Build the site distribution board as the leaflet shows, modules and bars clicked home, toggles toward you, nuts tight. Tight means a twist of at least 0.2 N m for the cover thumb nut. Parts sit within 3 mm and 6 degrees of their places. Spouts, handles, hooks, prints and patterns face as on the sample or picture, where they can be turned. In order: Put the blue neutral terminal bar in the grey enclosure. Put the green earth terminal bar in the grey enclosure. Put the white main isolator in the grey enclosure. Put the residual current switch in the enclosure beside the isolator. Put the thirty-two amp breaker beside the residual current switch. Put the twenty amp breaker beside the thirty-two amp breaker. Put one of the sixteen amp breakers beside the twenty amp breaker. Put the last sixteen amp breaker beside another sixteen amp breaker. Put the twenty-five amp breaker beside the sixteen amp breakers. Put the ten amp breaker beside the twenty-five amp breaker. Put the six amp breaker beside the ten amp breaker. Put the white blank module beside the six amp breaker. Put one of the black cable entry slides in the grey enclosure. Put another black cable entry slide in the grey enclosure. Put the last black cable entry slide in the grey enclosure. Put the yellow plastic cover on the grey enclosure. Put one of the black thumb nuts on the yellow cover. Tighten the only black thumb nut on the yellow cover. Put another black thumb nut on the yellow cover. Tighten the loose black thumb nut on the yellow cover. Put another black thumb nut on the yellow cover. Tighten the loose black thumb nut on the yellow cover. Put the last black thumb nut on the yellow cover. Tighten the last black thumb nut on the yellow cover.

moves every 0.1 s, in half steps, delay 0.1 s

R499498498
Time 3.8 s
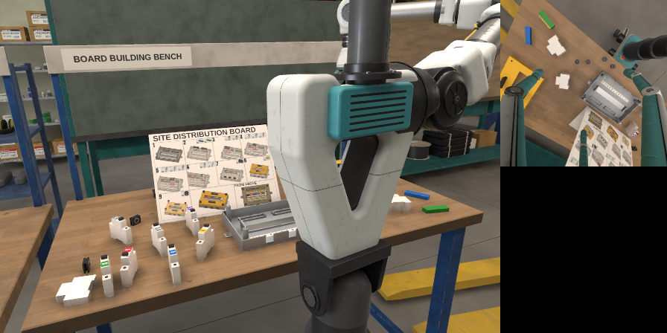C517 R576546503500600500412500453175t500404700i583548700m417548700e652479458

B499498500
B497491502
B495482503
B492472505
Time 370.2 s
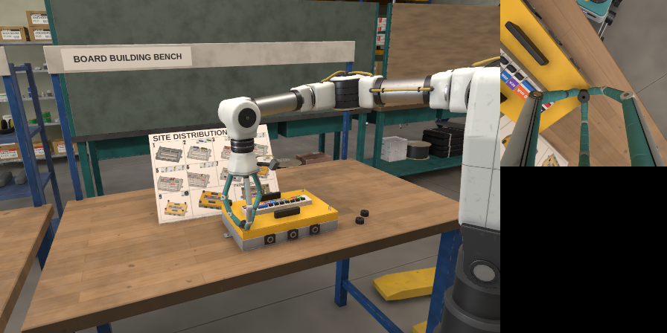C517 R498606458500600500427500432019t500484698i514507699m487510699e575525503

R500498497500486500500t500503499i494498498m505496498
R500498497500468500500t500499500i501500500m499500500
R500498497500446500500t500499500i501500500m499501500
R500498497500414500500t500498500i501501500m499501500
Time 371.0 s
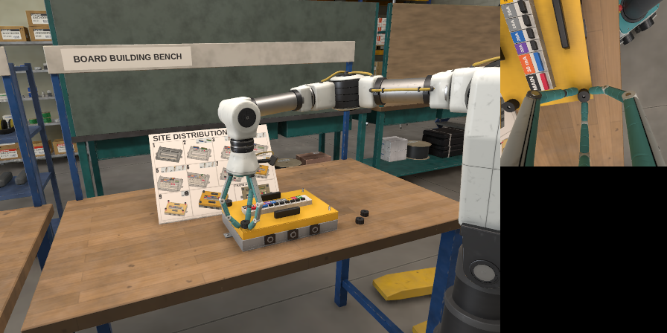C517 R498606458500600500488500401028t500480699i518509699m484512699e575525503

R501498498501350498500t500498501i501501500
R500498497500348500500i501501500m498499500
R501498496500348500500
R500498497500348500500
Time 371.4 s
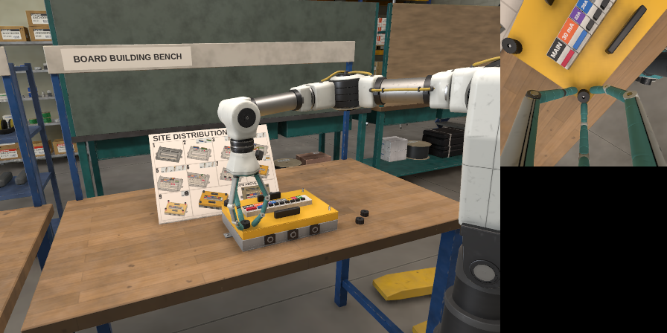C517 R498606458500600500564500423031t500478700i519511699m481512699e575525503

R500498497500348500500
R500498497500348500500
R500498497500348500500
R501498498500348500500
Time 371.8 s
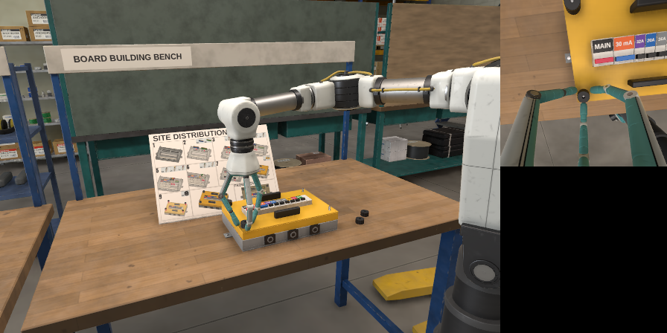C517 R498606458500600500600500494032t500478700i520511699m481511699e575525503

R501498498500348500500
R501498496500348500500
R501498496499348502500
R501498496499348502500
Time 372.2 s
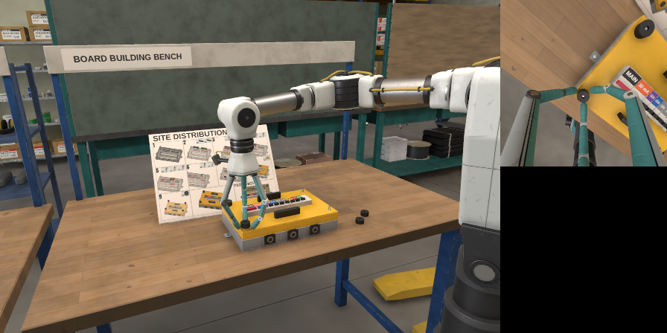C517 R498606459500600500573500568032t500478700i520511699m481511699e575525503

R500498497500350500500
R501498498500350500500
R500498497500348500500
R500498497500348500500
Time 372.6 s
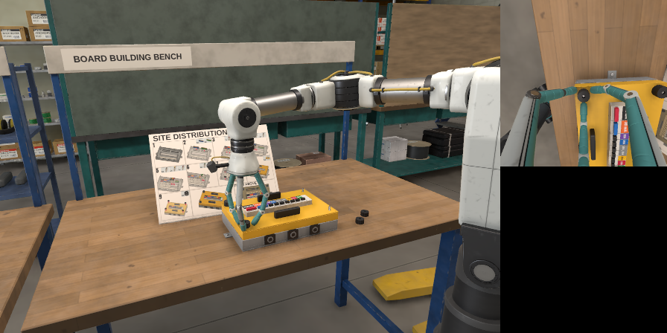C517 R498606458500600500501500600032t500478700i520511699m481511699e575525503

R500498497500348500500
R501498498500348500500
R501498498500352500500
R501498498500368500500
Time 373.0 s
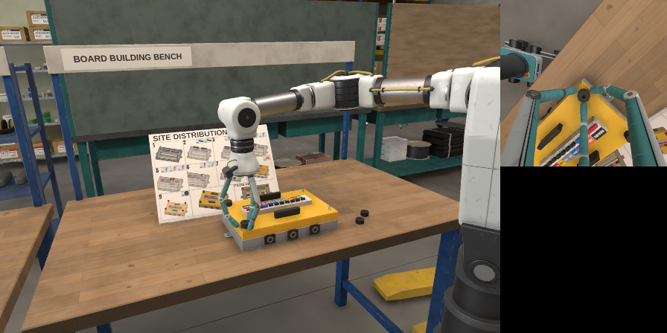C517 R498606458500600500427500569032t500478700i520511699m481511699e575525503

R500498497500386500500
R500498497500402500500
R500498497500412500500
R500498497500438500500
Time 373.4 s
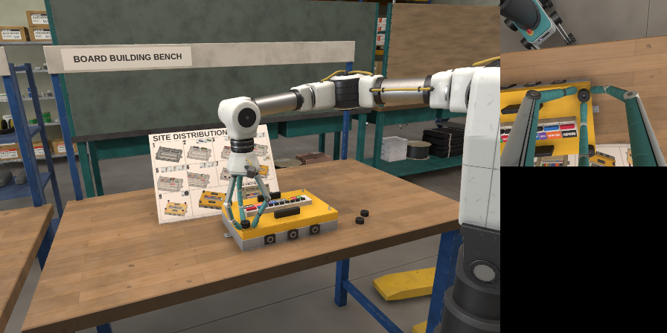C517 R498606459500600500401500513032t500478700i520511699m481511699e575525503

R500498497500464500500
hold
R501498496
hold
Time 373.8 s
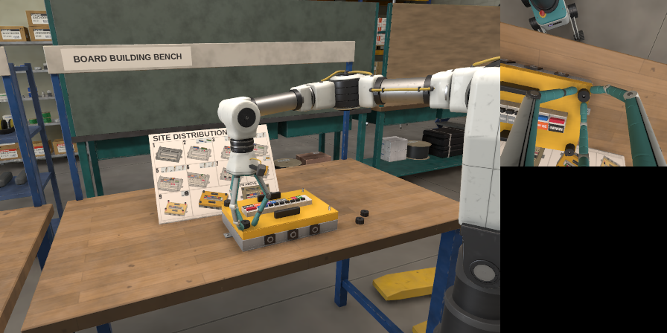C517 R498606459500600500400500492032t500478700i520511699m481511699e575525503

hold
R501498498500504500500t500505500i496498500m504497500
R501498498500510500500
R501498498500514500500t500505500i496498500m504498500
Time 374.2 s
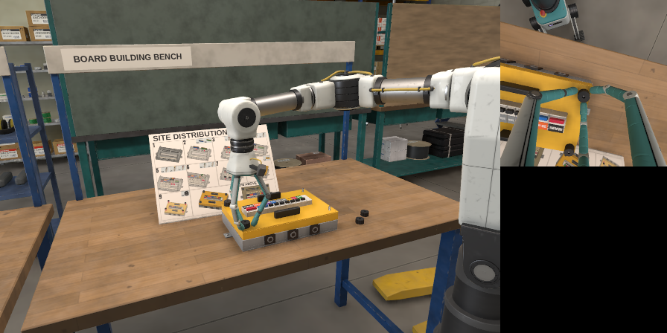C517 R498606458500600499400500494025t500482700i517509699m484509699e575525503

R500498497500522500500t500505500i496498500m504498500
R500498497502540501500t500500499i499500500m504498500
R500498497502564501500t500504499i496498499m504498499
R500500497500594500500t500510496i487494495m510493495e498494499
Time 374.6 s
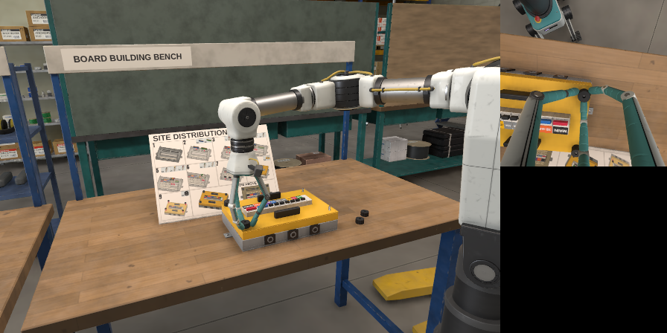C517 R498606458500600500401500512022t500483699i517508700m486509700e575525503

R500500497500620500500t500513496i483492494m514490494
R500498497500636500500i484493494
R500498497500644500500m513490495
R501498498500648500500i484494495
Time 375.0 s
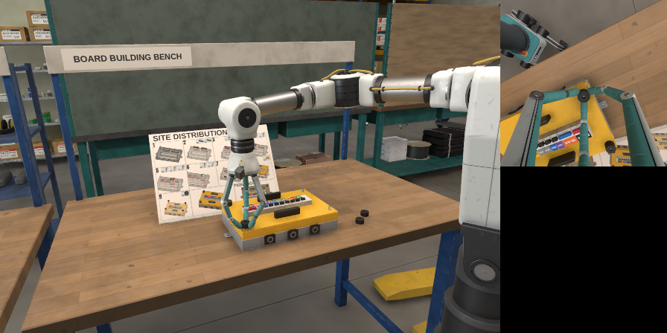C517 R498606458500600500430500571020t500484699i515507699m486509699e575524503

R501498498500650500500
R501498498500650500500
R501498498500650500500
R501498498500650500500
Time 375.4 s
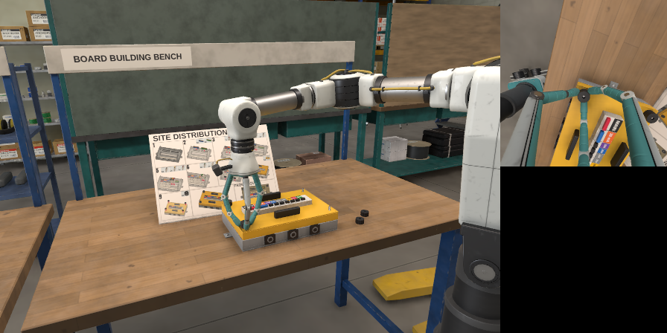C517 R498606458500600500503500600020t500484699i515507699m486509699e575524503

R501498498500650500500t500512496i483494494m514489494
R501498498500648500500t500514495i481493493m516488493
R501498498501648498500t500516495i479492492m518487492
R501496498501648498500i478491492m519486492
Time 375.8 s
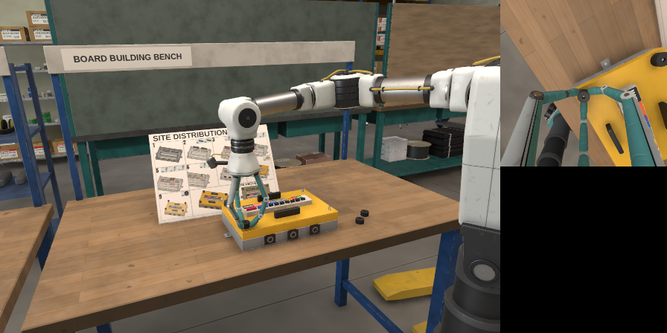C517 R498606458500600500574501568019t500484699i515507699m486508699e575524503

R502496497501650498500i479492492
R502496497500650500500m520487491
R502496497500650500500
R501496496500650500500
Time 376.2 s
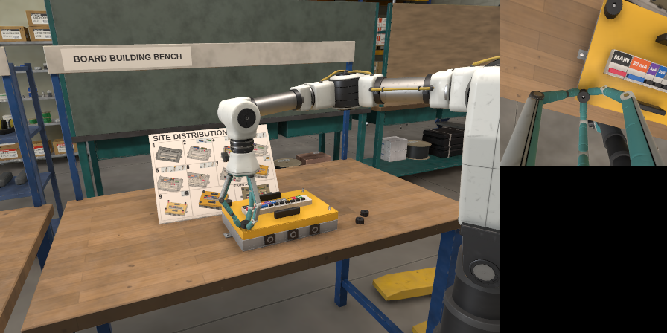C517 R498606459500600500600500494019t500484699i514507699m485508699e575525503

R501496496500650500500
R501496496500648500500
R501496496500648500500t500511496i486495495m514490494
R501496496500648500500
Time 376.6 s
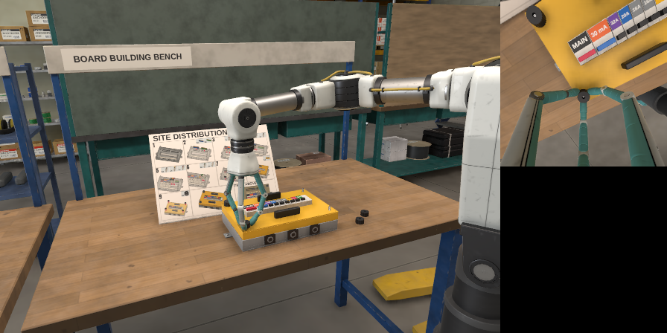C517 R498606459500600500565500424019t500485699i514508699m485508699e575525503

R501496496501650498500t500511497
R500496497501650498500m515490494
R500496497500646500500
R500496497500630500500
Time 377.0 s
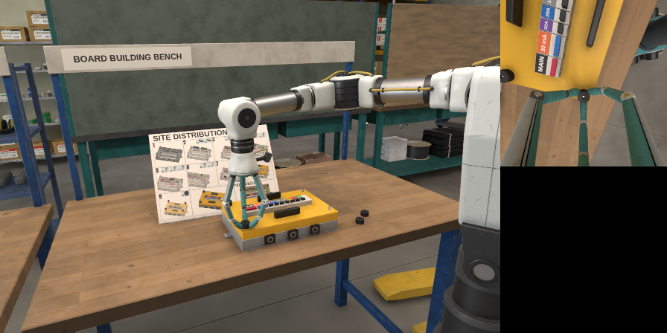C517 R498606459500600500491500400020t500485699i514508699m485508699e575525503

R500496497500612500500
R500496497500598500500e498496499
R500496497500586500500
R500496497500562500500
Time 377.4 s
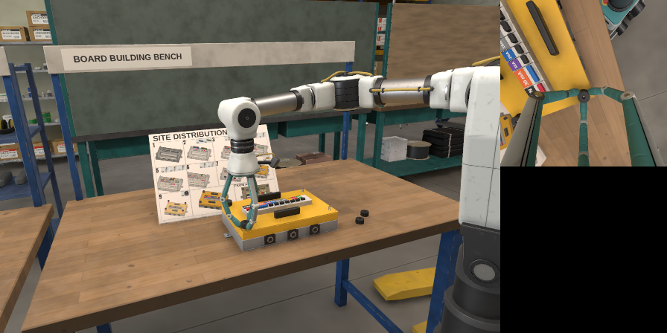C517 R498606458500600500438500421020t500485699i514508699m485508699e575525503

Rt500513496i483493494m517489493
Rt500511497i485494495m515490494
hold
hold
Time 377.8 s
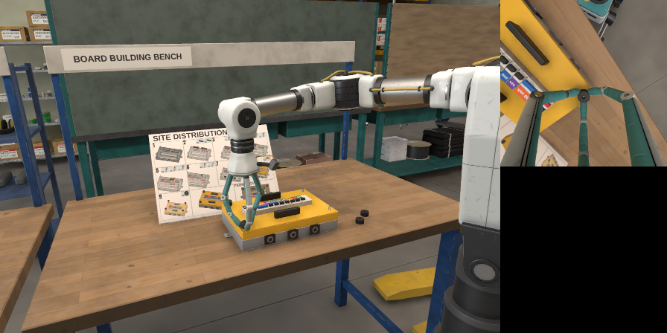C517 R498606458500600500427500431020t500485699i514508699m486508699e575525503

hold
R500498497502494501500t500508497i489496496m511492495
R500498497502486501500t500503499i496498499m504497499
R500498497500468500500t500499500i501500500m499500500
R500498497500448500500t500499500i501501500m499501500
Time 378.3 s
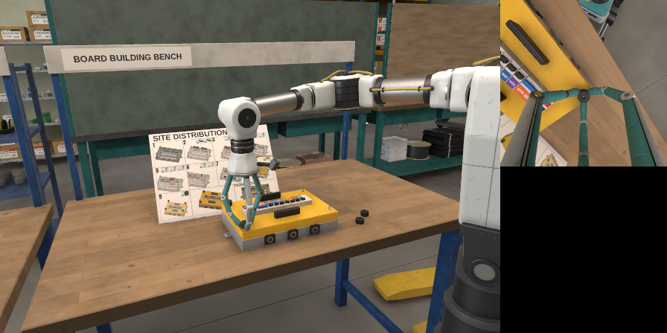C517 R498606458500600500430500429021t500484699i515508699m485508699e575525503

R500498497500414500500t500499500i502501500m499502500
R500498497500384500500t500498500i502501500m498502500
R500498497500364500500t500496500i503502500m497502500
R501498498500354500500t500496500
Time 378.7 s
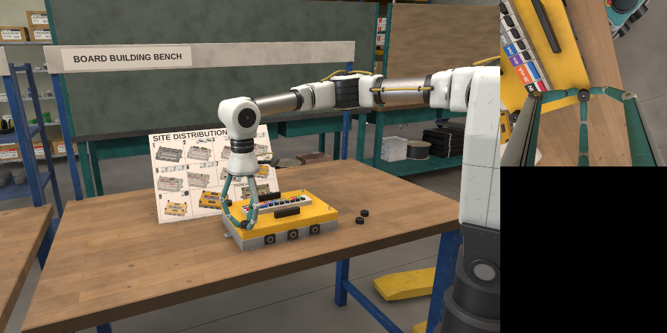C517 R498606458500600500469500405027t500481700i517510700m483510700e575525503

R502498497500350500500
R502498497502350501500
R501498496502348501500
R500498497502348501500
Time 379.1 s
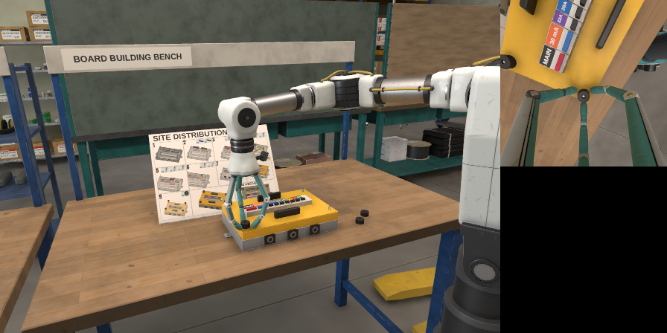C517 R498606458500600500547500412032t500477700i519511699m481511700e575525503

R500498497500348500500
R500498497500348500500
R501498498500348500500
R501498498500348500500
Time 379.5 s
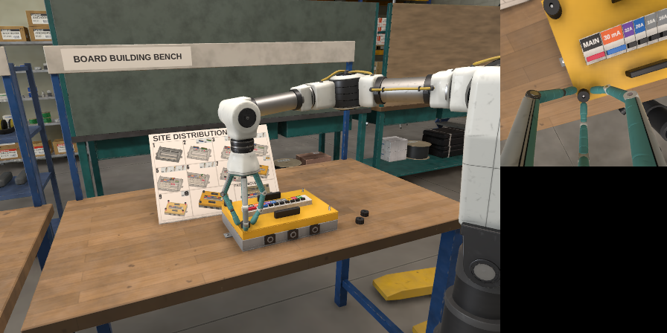C517 R498606458500600500596500474032t500477700i519511699m481511700e575525503

R501498498500348500500
R500498497500348500500
R500498497502348501500
R501498496502350501500
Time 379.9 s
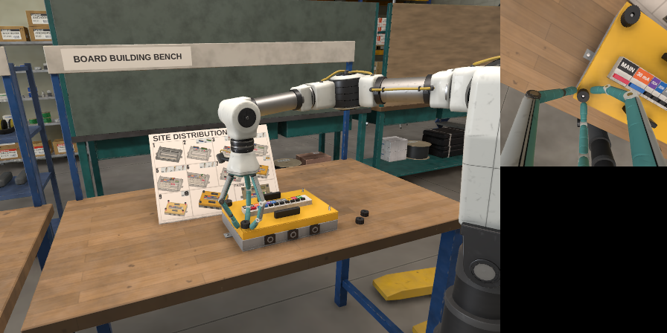C517 R498606459500600500585500552032t500477700i519511699m481511700e575525503

R501498496500350500500
R501498498500348500500
R500498497500348500500
R500498497500348500500
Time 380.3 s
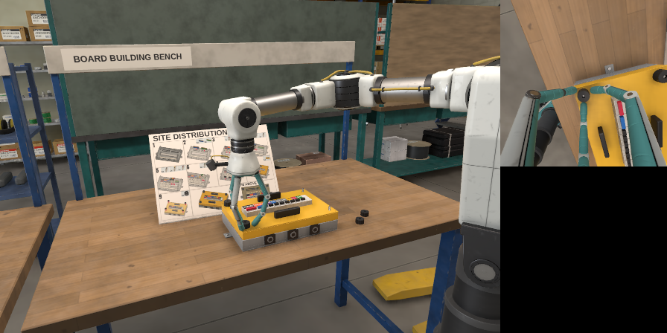C517 R498606458500600500521500598032t500477700i519511699m481511700e575525503

R500498497500348500500
R500498497500348500500
R501498498500348500500
R501498498500352500500
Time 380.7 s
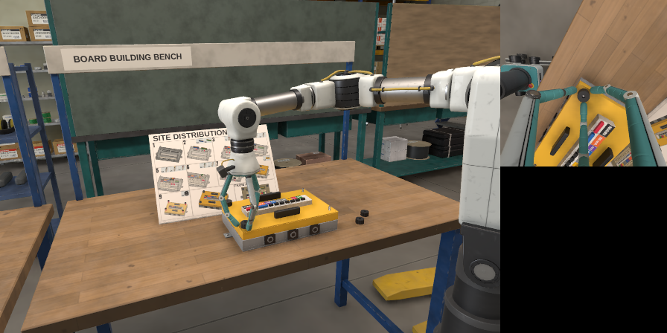C517 R498606458500600500443500582032t500477700i519511699m481511700e575525503

R501498498500368500500
R500498497500386500500
R500498497500402500500
R501498496500414500500
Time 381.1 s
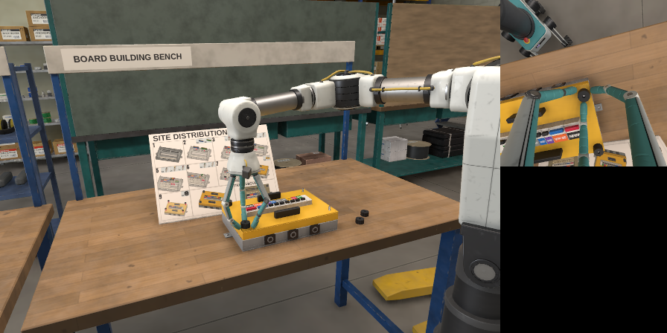C517 R498606459500600500403500526032t500477700i519511699m481511700e575525503

R501498496500438500500
hold
hold
hold
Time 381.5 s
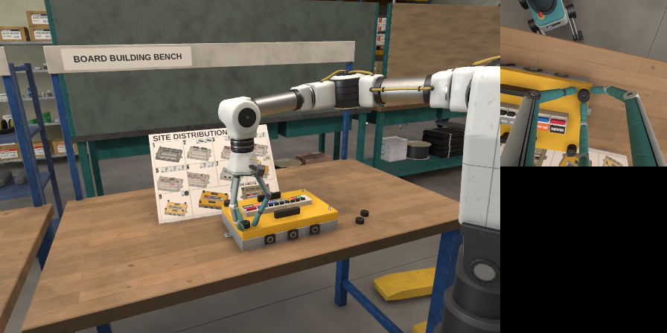C517 R498606458500600499400500493032t500477700i519511699m481511700e575525503

hold
hold
R500498497500504500500t500503500i498499500m502498500
R500498497500508500500t500505500i496497500m504497500
R500498497500514500500t500505500m504497500
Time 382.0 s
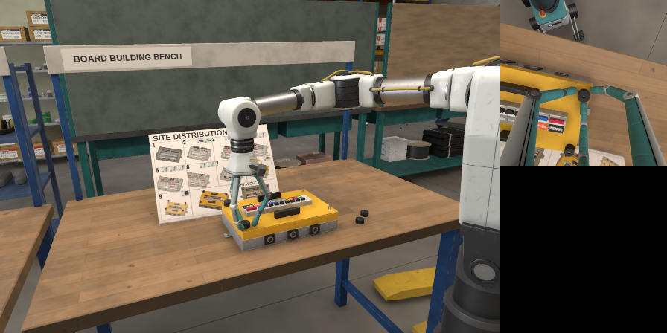C517 R498606458500600499400500494027t500481700i517510699m483510700e575525503

R501498498502520501500t500505500i496498500m504498500
R501498498502540501500t500501500i495498500m505498500
R501498498500564500500t500504498i495497498m505497498
R500500497500596500500t500510496i487493495m512492495
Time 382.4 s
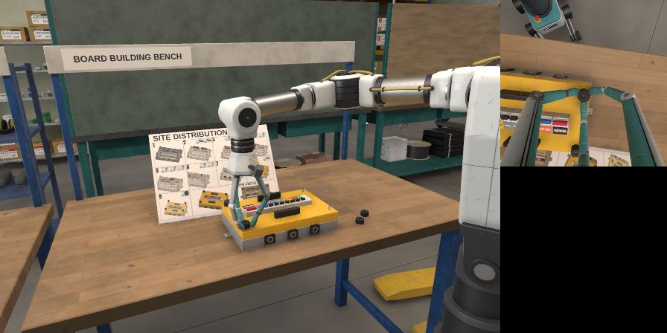C517 R498606458500600500401500512022t500483700i516508700m486509700e575525503

R500500497500620500500t500516494i479490491m519487491
R500498497501636498500t500516495i477490491m519486491
R501498498500644500500
R501498498500648500500i478492492e502496501
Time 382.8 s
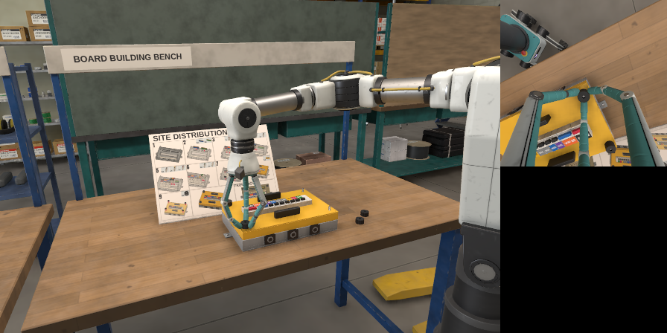C517 R498606458500600500430500571019t500484699i515507699m486509699e575525503

R501498498500650500500
R501498498500650500500
R501498498500650500500
R501498498500648500500
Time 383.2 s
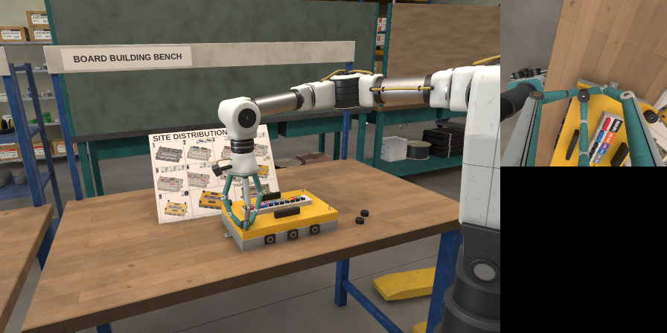C517 R498606458500600500503500600019t500484699i515507699m486508699e575524503

R501498498500648500500
R501498498500648500500
R501498498500650500500i478493492m519486491
R502496497500650500500
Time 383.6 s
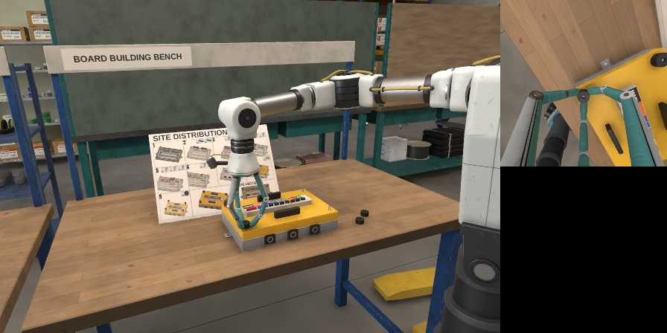C517 R498606458500600500573501568019t500484699i514507699m486508699e575525503

R502496497500650500500
R501496496501650498500
R501498496501650498500
R501498496500650500500
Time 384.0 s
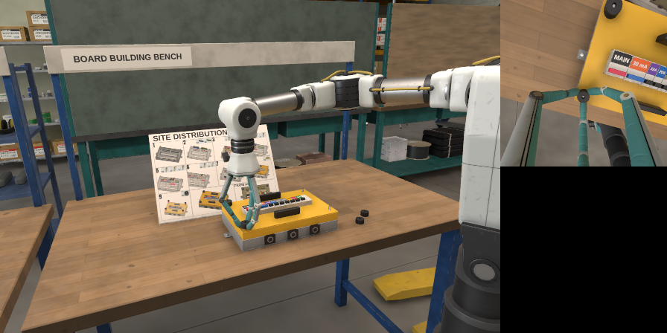C517 R498606459500600500600500494019t500484699i514508699m485507699e575525503

R501496496500648500500
R501496496500648500500
R501496496500648500500e500496500
R501496496500650500500
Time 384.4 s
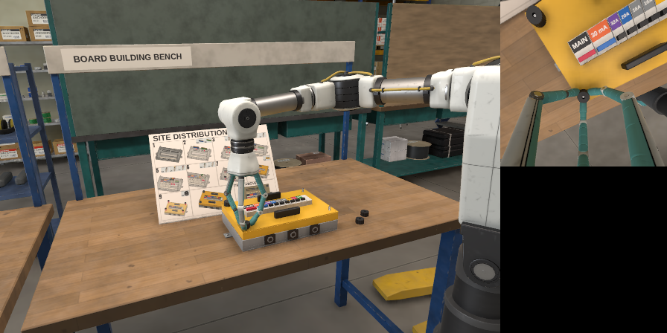C517 R498606459500600500565500424019t500485699i513508699m485508699e575525503

R501496496500650500500
R500496497500650500500
R500496497500646500500
R500496497500630500500
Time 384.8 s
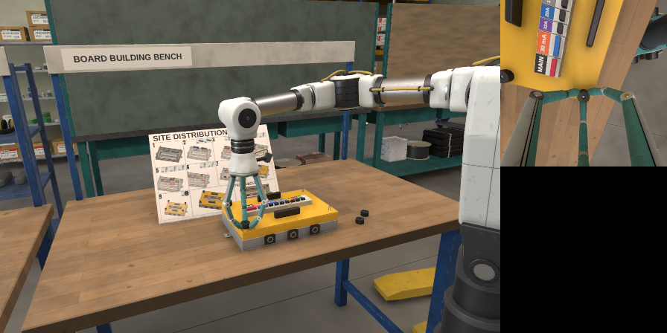C517 R498606458500600500491500400019t500485699i513508699m485508699e575525503

R500496497500612500500
R500496497500598500500
R498496499500586500500
R498496499500562500500
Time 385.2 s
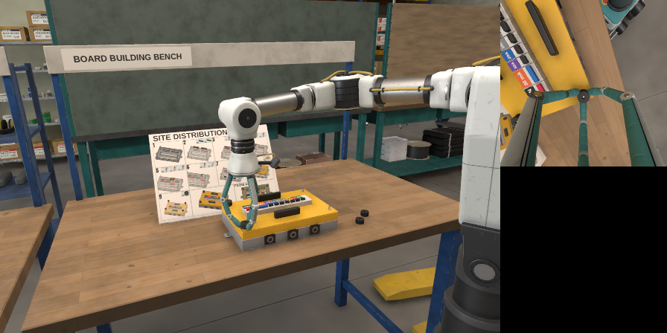C517 R498606458500600500438500421019t500485699i514508699m485508699e575525503

hold
Rt500514495m522487490
hold
hold
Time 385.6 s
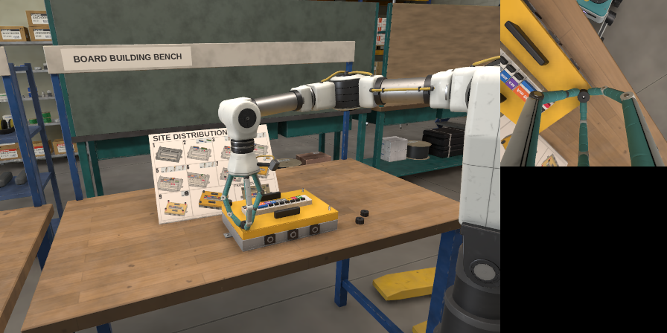C517 R498606458500600499427500432019t500485699i514508699m486508699e575525503

hold
R500496497500494500500t500511497i484494494m516490494
R500498497500486500500t500504499i494498498m505497498
R500498497500468500500t500499500i501500500m499500500
R500498497502446501500t500499500i501500500m499501500
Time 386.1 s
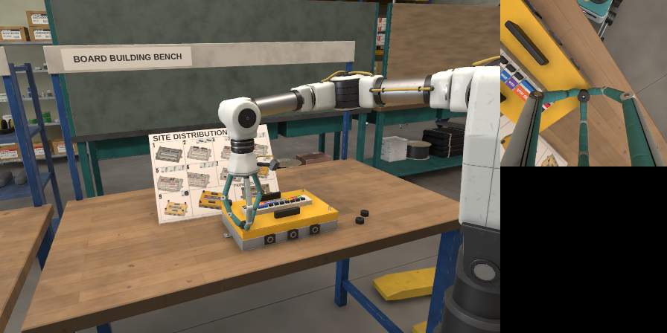C517 R498606458500600499429500429021t500484699i514508699m485508699e575525503

R500498497502412501500t500498500i502501500m499501500
R500498497502384501500t500498500i502501500m499502500
R501498498501364498500t500498500i503501500m497502500
R501498498501354498500i503501500
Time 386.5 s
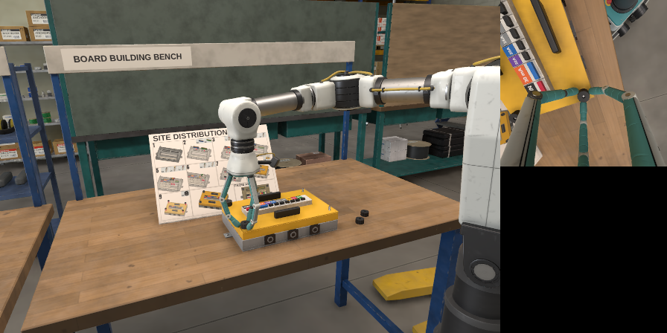C517 R498606458500600500469500405026t500481699i517510699m483510700e575525503

R501498498501350498500t500498500i502501500
R500498497500348500500t500498500i501501500
R501498496500348500500
R501498496500348500500
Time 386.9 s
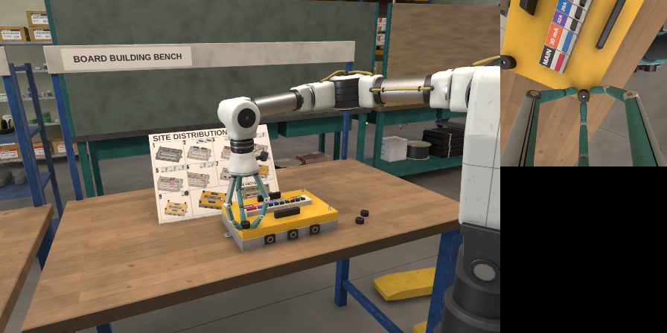C517 R498606459500600500547500412031t500478699i519511699m481511700e575525503

R501498496500348500500
R500498497500348500500
R500498497500348500500
R501498498500348500500
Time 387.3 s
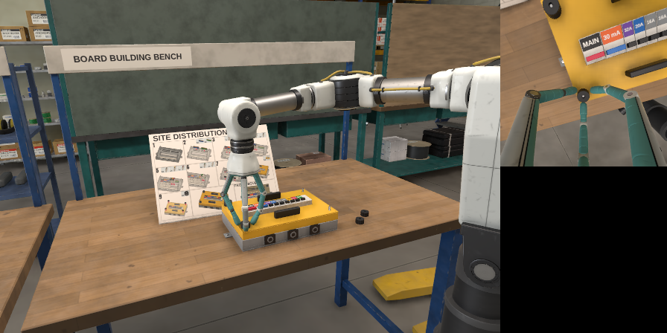C517 R498606458500600500596500473032t500478699i519511699m481511700e575525503

R501498498500348500500
R501498498500348500500
R500498497499348502500
R500498497499348502500
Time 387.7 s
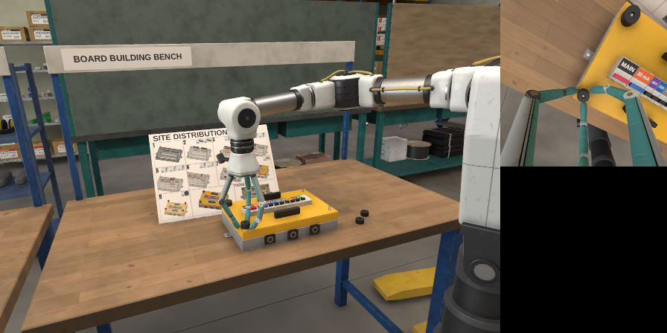C517 R498606459500600500585500552032t500478699i519511699m481511700e575525503

R500498497500348500500
R500498497500348500500
R500498497500350500500
R500498497500350500500
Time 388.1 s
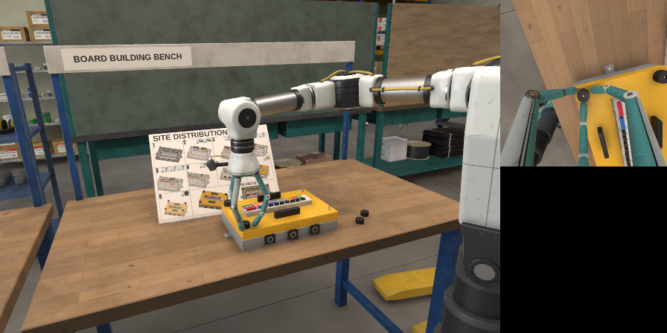C517 R498606458500600500520500598032t500478699i519511699m481511700e575525503

R502498497500348500500
R502498497500348500500
R501498498500348500500
R500498497500352500500
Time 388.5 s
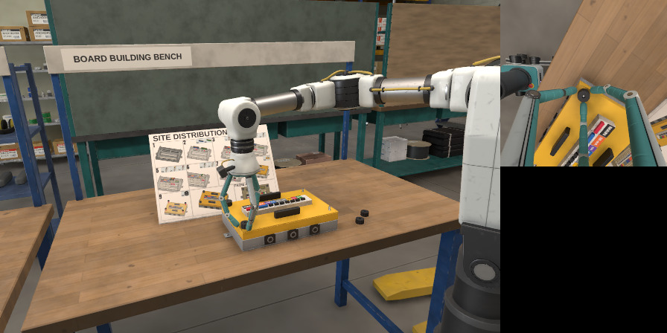C517 R498606458500600500443500582032t500478699i519511699m481511700e575525503

R500498497500368500500
R500498497500386500500
R500498497500400500500
R500498497500412500500
